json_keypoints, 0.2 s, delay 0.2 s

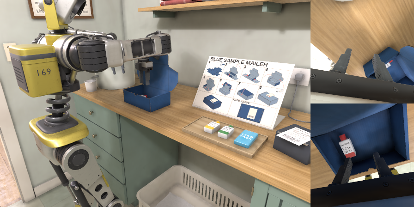R 478 28 992, 1 0 -100, -13 -99 0, 50. L 463 254 1021, 17 0 -99, 62 -78 11, 50. Base. Camera -281 -837 1304, 65 67 -36, 71 -70 -2
{"right": {"points": [477.1, 28.2, 1112.3, 482.5, 62.9, 992.4, 473.5, -6.5, 992.3]}, "left": {"points": [442.7, 254.6, 1139.3, 484.6, 226.9, 1024.8, 441.5, 281.4, 1017.2]}, "base": [0.0, 0.0, 0.000]}

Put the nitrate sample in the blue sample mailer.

{"right": {"points": [465.4, -92.6, 1111.3, 479.3, -57.7, 991.1, 450.3, -127.9, 991.4]}, "left": {"points": [442.7, 254.1, 1139.5, 484.6, 226.6, 1025.0, 441.5, 281.0, 1017.4]}}
